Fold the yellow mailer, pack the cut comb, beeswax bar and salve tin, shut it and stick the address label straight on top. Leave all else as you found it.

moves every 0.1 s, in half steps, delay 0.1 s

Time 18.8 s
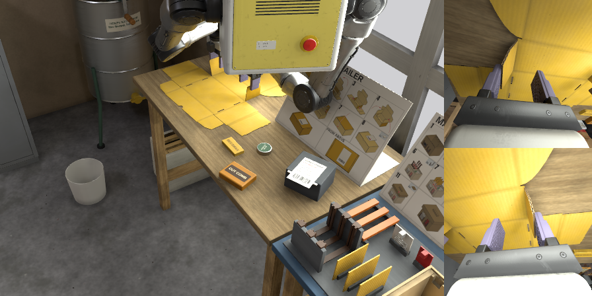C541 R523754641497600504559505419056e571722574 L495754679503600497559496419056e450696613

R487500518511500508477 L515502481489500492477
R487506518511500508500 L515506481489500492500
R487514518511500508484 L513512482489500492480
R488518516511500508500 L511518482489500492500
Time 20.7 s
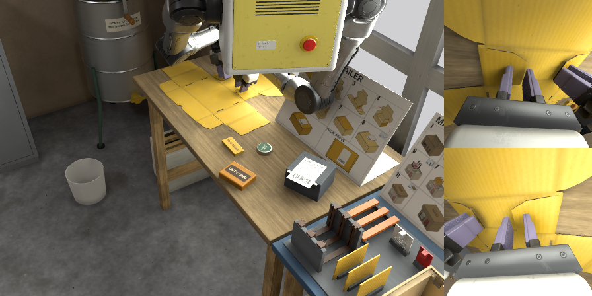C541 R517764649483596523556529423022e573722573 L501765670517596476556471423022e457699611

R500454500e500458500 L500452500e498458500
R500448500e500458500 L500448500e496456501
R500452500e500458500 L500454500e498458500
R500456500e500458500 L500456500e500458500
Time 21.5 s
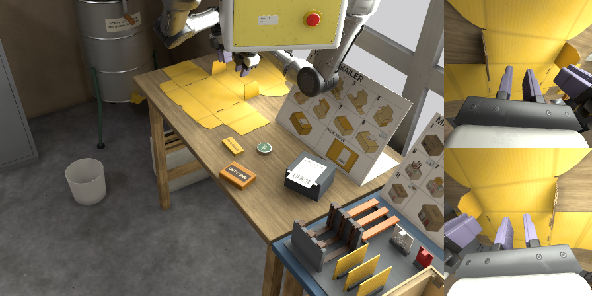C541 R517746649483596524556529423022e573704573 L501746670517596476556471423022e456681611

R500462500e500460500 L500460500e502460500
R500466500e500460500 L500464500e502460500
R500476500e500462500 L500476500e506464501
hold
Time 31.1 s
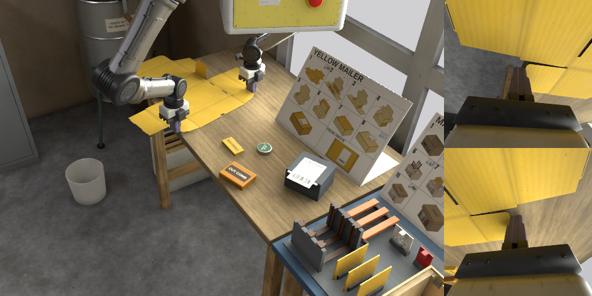C541 R527767649500600500574500567000e583665627 L457767584499600499574501567000e426678523

R496498501 L513496504
R495490497 L509488505
R495482493 L509482507
R492478491 L509478507
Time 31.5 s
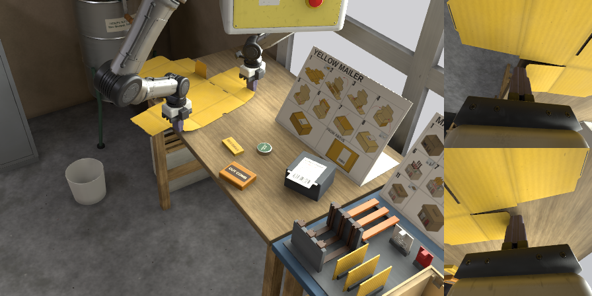C541 R527765650501600500573499568000e584665628 L458765585499600499573501568000e427678522

R490476489 L509474509
R486474486 L512474512
R483474484 L514474514
R481474483 L517474516e495500509
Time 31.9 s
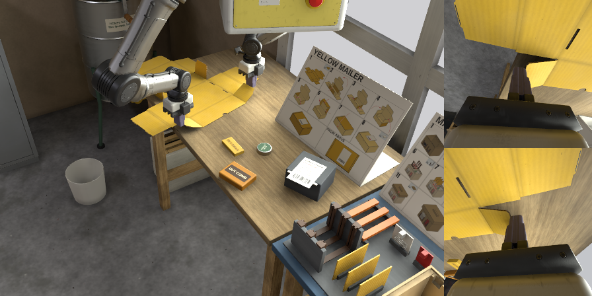C541 R526759648501600501573499568000e587661631 L460759586499600499573501568000e425677522

R481478481498500502500 L517476519
R478480479 L520480521
R478484477e491492506 L522484521
R476486476 L524486522
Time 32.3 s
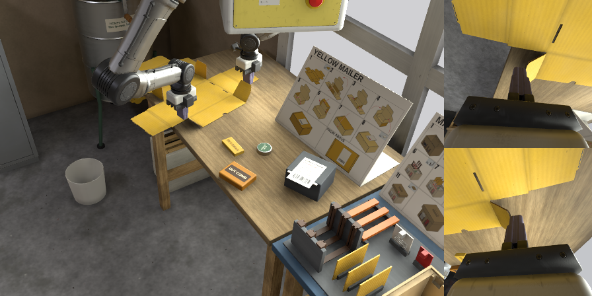C541 R523755645500600500573500568000e587660632 L463755589499600499573501568000e425677524

R483490482 L517490516
R500496498 L498496498
R509500507500500500540 L490500489500500500540
R505504503500500500540 L495504497500500500540
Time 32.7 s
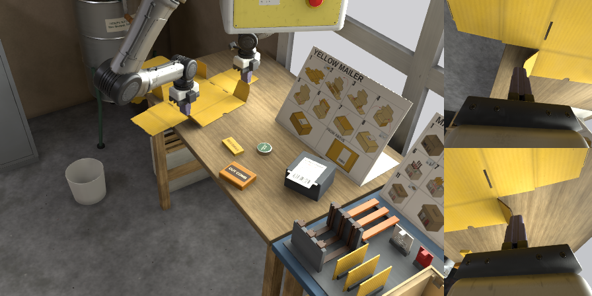C541 R521753644500600500573500568000e587658633 L464753590500600500573501568000e426678524

R498508498500500500540 L503508506502500500540
R497512496500500500540 L503512504500500500540
R500512498500500500540 L500512500500500500540
R500510500500500500540 L500510500500500500540
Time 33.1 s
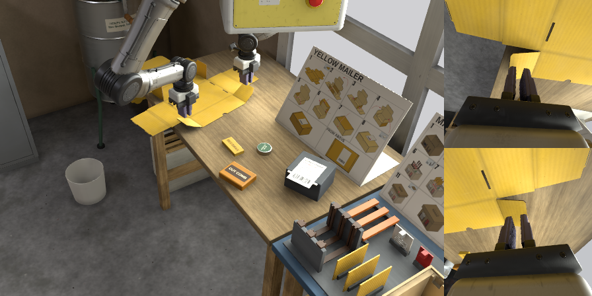C541 R521755644500600500573500568022e586660632 L464755590500600500573500568020e427678525

R500508500500500500534 L502508500500500500536
hold
hold
hold
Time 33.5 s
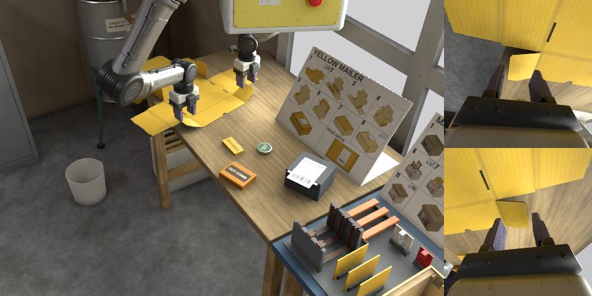C541 R521756644500600500573500568053e585660632 L465756590500600500573500568052e427679525

hold
R498514500 L502516502
R496528501 L505532503
R498532498 L502534502
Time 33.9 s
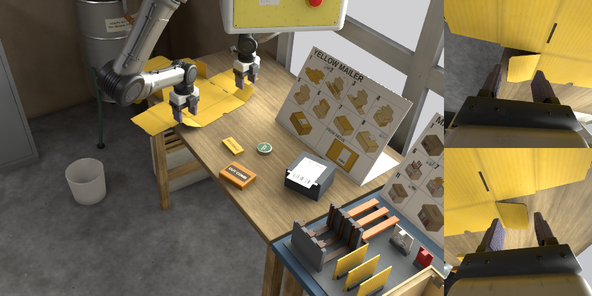C541 R521759644500600500573500568056e583662630 L465759591500600500573500568056e429680526

R500526498 L500528500
R495516497 L505516503
R493506493 L509504509
R491500493 L508500509
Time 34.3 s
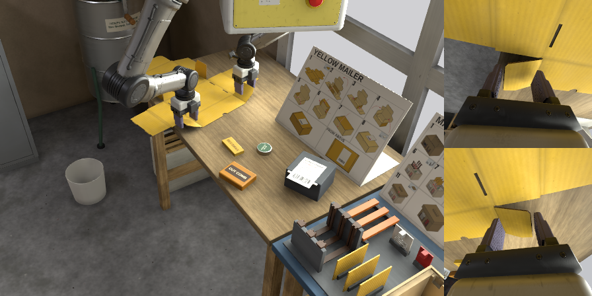C541 R520763643500600500573500568056e581664628 L466763591500600500573500568056e431681526

R491498493 L507500507
R491494491 L509494507
R490490489 L511488508
R488486488 L512484510
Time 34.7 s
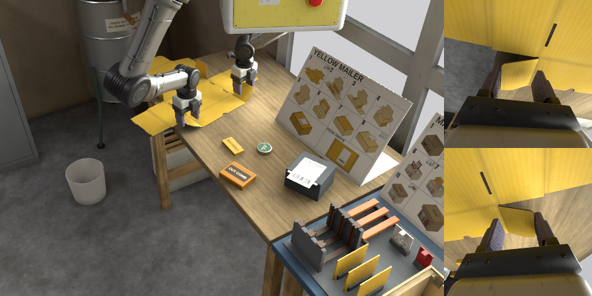C541 R518761642501600500573499568056e581664628 L467762593499600500573501568057e432682528

R488484488 L514482512
R488482488e500490510 L514480514
R486482486e498488511 L516480514
R484484486 L517484516
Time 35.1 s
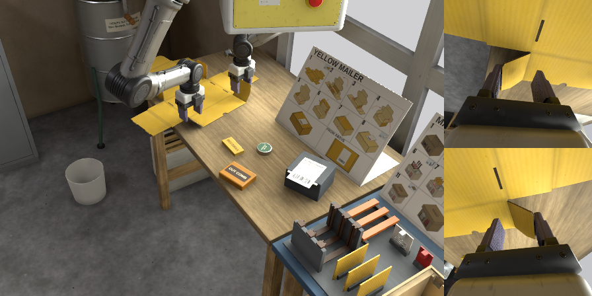C541 R516758639500600500573500568056e581663629 L470758595500600500573500568056e432683528

R483486484 L517486518
R483488484498500502500 L517488518502500498500
R483488482497500505500 L517488518503500495500
R481490483495500505500 L519490517505500495500
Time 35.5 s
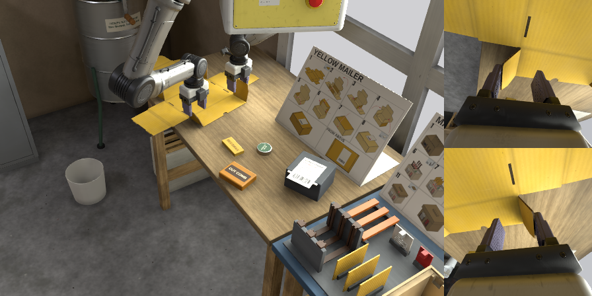C541 R512755636499600499573501568056e579662630 L473755599501600501573499568056e434684531

R481494483495500505486 L521492519505500495486
R483498482493500507500 L519498517507500493500
R483502484491500509477 L517502516509500491477
R483506484490500512500 L514508514510500488500
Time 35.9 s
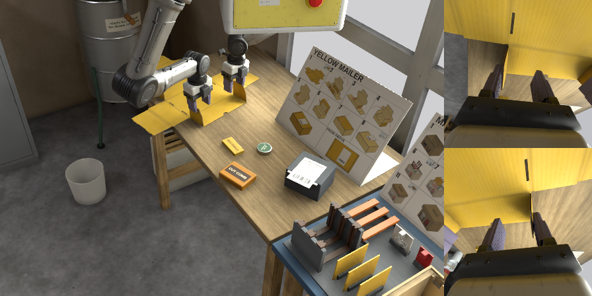C541 R509754632494600494573508568048e579662629 L478754603505600505573492568049e436686532

R483512484490500512482 L516512514510500488481
R486518486491500509500 L514518514509500491500e503500504
R486522486491500509496 L514522514509500491495
R486526488491500509500 L512526512511500490500
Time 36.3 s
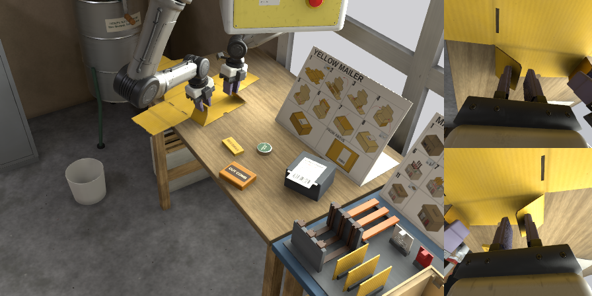C541 R505757629485598486571520567022e578666626 L481758606514598513571481567022e437686532

R490528489489500510500 L511528508511500490500
R492526491491500509500 L509526505509500491500
R495522495495500507500 L507522505507500493500
R495518495497500505500 L503516504
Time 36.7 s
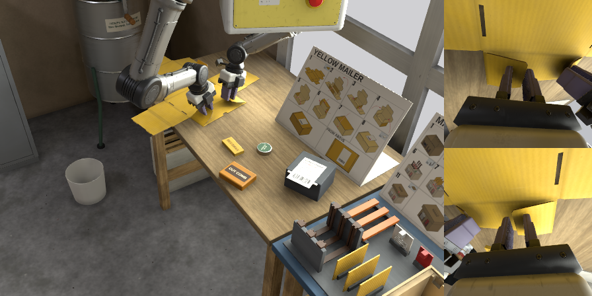C541 R503763627479596480570528566022e576670621 L483763608521596520570471566022e439687532

R497512496 L502512502
R498506498 L500508502
hold
hold
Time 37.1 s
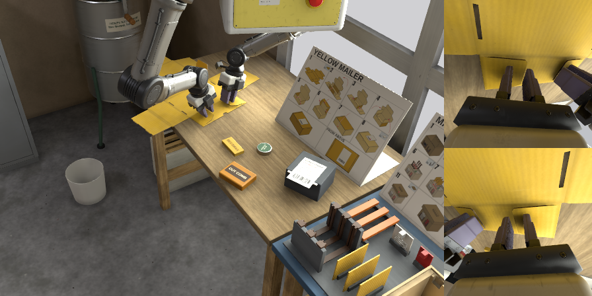C541 R502765626478596480570530565022e575671620 L484765608521596520570471566022e440687533

hold
hold
R505470505510500488500 L497476496493500507500
R509438509519500479500e510454549 L493450493484500515500
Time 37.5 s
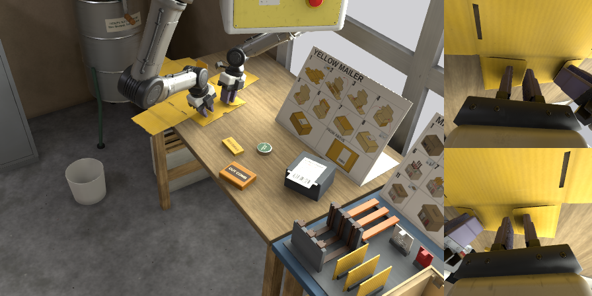C541 R503762626482597483571525566022e576669622 L483763608519597518570474566022e439687533

R512424512522498476500e505446554 L491442493483500519500
R514428510522494476495e499450545 L489442496483502521505
R517446495518472483500e497458535 L488444502481506519500
R522468484511446490491 L487448518482514517521
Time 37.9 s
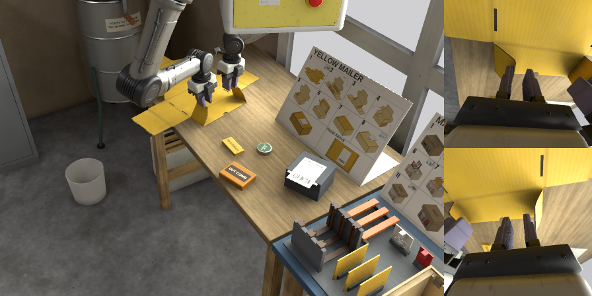C541 R506748627497600498566504575021e577659632 L481750607505600505574493567022e438687536

R525484480505434495500 L484466549490530512500
R525492478502434498496 L480486574497542505532
R522496476500434500500e503478516 L478494589500548502500
R522498476500432500500e499474516 L478496591500550500530
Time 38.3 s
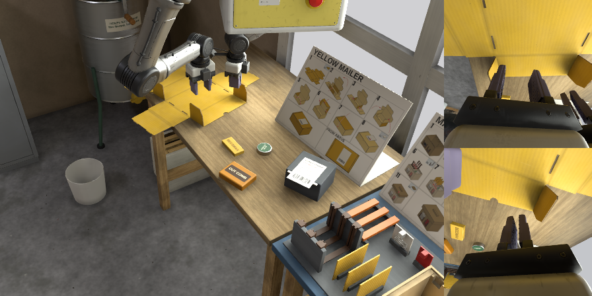C541 R511745622500600500522500598008e578654636 L477745621500600500590500543053e434686553

R522498476500432500500e496476515 L480496588500550500500
R522498474500434500492e504486510 L480496588500548500528
R522496474500434500500e516502501 L480496588500548500500
R521498476500438498500e520508499 L481496582500546500500
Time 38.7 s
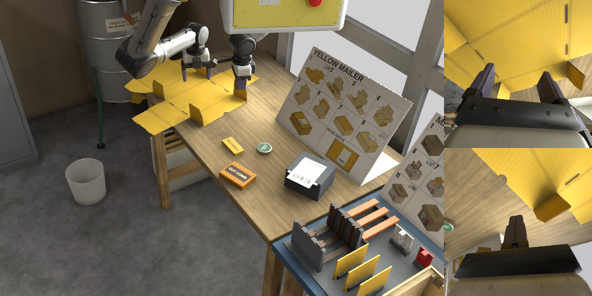C541 R516745617500600500471500596000e579651638 L472745641500600500600500507089e433683571

R512498486500462498500 L488498551500528500500
R503500495500486500500 L495498517
hold
hold
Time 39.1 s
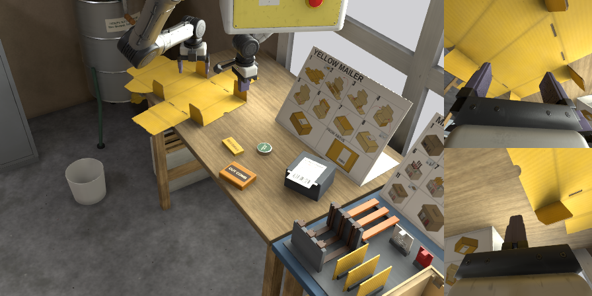C541 R517745615500600500454500589000e580651638 L471744647500600500600500495090e433681577

B500500501
B500500510
B500500527
B500500544
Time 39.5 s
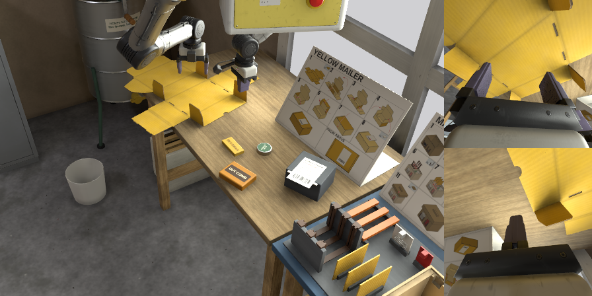C541 R515745615500600500451500587000e577651639 L467744645500600500600500499090e432681573

B500500556
B500500562
B500500559
B500500550
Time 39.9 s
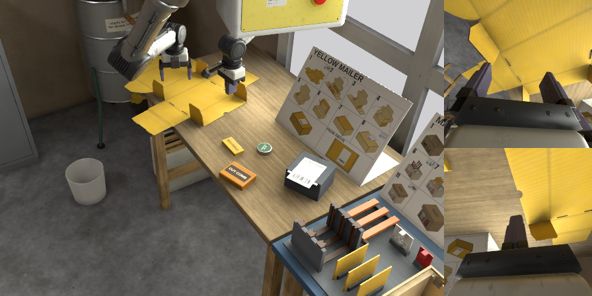C541 R504745611500600500438500579000e564651644 L452744633500600500599500514090e429681559

B500500535
B500500517
hold
hold
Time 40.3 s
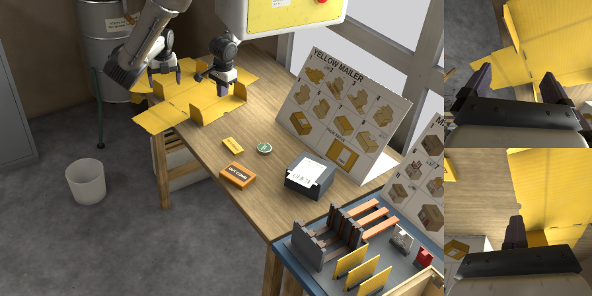C541 R498745608500600500431500573000e552651647 L444744626500600500597500523090e427681548

hold
hold
R526508512e539516504 L526506522
R554518522e566522510 L552510544
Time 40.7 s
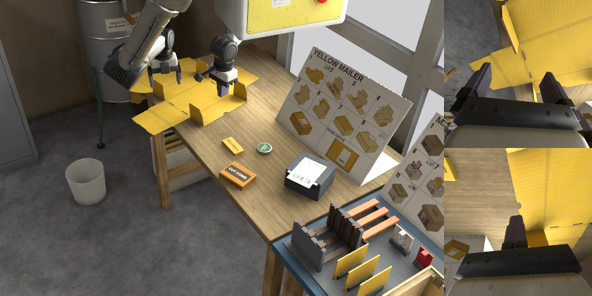C541 R500745609500600500432500573000e556653647 L446745627500600500597500523090e429681550

R563530526 L568514556
R544538519 L557516552
R522546509 L541528538
R511550504e515536477 L533540529
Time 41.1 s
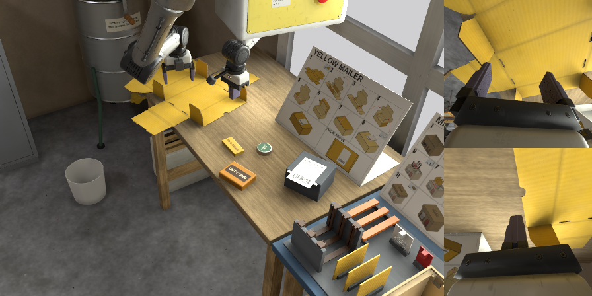C541 R510753613500600500432500573000e565657647 L458749639500600500597500523090e439683561

R504552501e515544469 L521550515
R502550500e507538470 L505550505
R500530500 L498532500
hold
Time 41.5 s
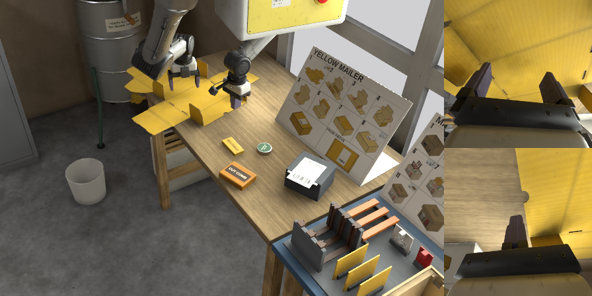C541 R511763613500600500432500573000e566664642 L461759640500600500597500523090e445684566

L500500500
R500500500
hold
L500500500
